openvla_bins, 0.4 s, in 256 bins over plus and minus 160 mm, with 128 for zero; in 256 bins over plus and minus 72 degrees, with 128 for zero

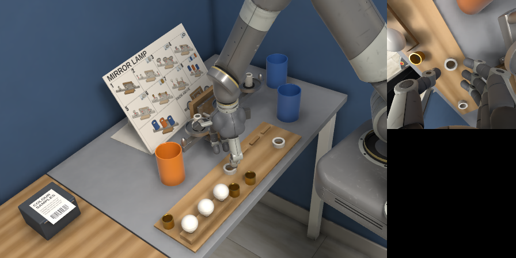R 109 73 1294, 9 76 64, -26 -61 75, 49, tips 0 -37 176, 30 35 178, 0 35 178, -30 35 178. Base. Camera 948, -9 -78 -62

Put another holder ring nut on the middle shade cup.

129 136 134 128 127 127 81 128 128 128 128 128 128 128 128 128 128 128 128 128 128 128
